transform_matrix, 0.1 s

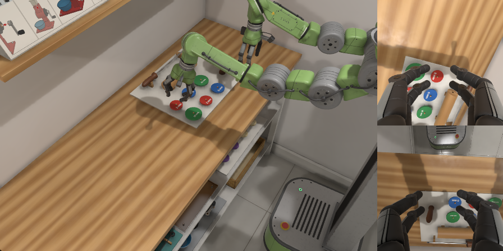R 548 -88 191, 1 0 -100, 1 100 0, 68, tips 18 -42 147, 18 41 147, -18 41 147, -18 -41 147. L 719 237 160, 24 11 -96, 94 23 26, 39, tips 18 27 146, 18 -28 146, -18 -28 146, -18 28 146. Base. Camera 150 1155 1171, 33 -58 -74, -87 -49 1
right matrix: -1.000 0.009 0.007 0.548 0.009 1.000 0.001 -0.088 -0.007 0.001 -1.000 0.191; gripper: 0.068; thumb: 0.018 -0.042 0.147; index: 0.018 0.041 0.147; middle: -0.018 0.041 0.147; ring: -0.018 -0.041 0.147
left matrix: -0.245 0.939 0.239 0.719 0.968 0.225 0.108 0.237 0.048 0.258 -0.965 0.160; gripper: 0.039; thumb: 0.018 0.027 0.146; index: 0.018 -0.028 0.146; middle: -0.018 -0.028 0.146; ring: -0.018 0.028 0.146
base: 0.000 0.000 0.000

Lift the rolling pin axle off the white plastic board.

right matrix: -1.000 0.008 -0.002 0.558 0.008 1.000 -0.004 -0.084 0.002 -0.004 -1.000 0.186; index: 0.018 0.042 0.147; middle: -0.018 0.042 0.147; ring: -0.018 -0.042 0.147
left matrix: -0.245 0.942 0.229 0.728 0.968 0.226 0.104 0.242 0.046 0.247 -0.968 0.152
base: 0.035 0.022 -0.065
